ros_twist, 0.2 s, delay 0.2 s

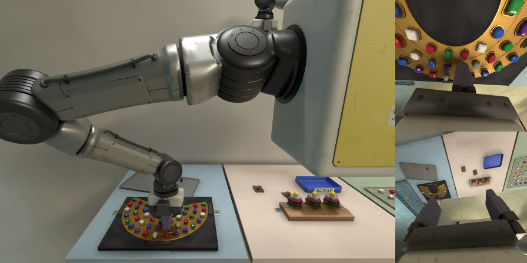R 525 46 567, 0 0 -100, 0 -100 0, 94. L 182 393 40, 0 0 -100, -11 -99 0, 0. Camera -340 317 456, 97 -2 -25, -2 -100 1

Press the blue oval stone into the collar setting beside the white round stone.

right_twist: {linear: {x: 0.000, y: 0.003, z: 0.000}, angular: {x: 0.00, y: 0.00, z: 0.00}}
right_gripper: {position: 0.094}
left_twist: {linear: {x: 0.073, y: 0.076, z: 0.095}, angular: {x: 0.01, y: 0.00, z: 0.01}}
left_gripper: {position: 0.040}
